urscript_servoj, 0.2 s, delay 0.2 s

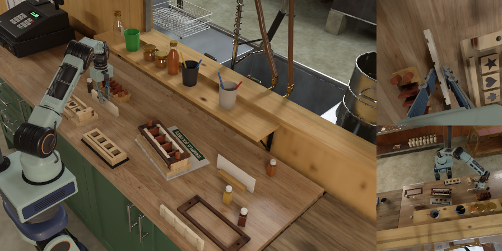R joints -25 57 22 64 -21 63 -41, 543 376 960, 0 -1 -100, -100 2 0, 25. Torso joints 432. Base. Camera -349 -1091 2103, 57 55 -61, 72 -69 4
servoj([-0.4377, 0.9994, 0.3829, 1.1186, -0.3650, 1.0917, -0.7233])
rq_move(209)
set_torso([0.432])
set_base([0.000, 0.000, 0.0000])

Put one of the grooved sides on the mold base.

servoj([-0.4382, 1.0015, 0.3822, 1.1194, -0.3659, 1.0884, -0.7229])
rq_move(255)
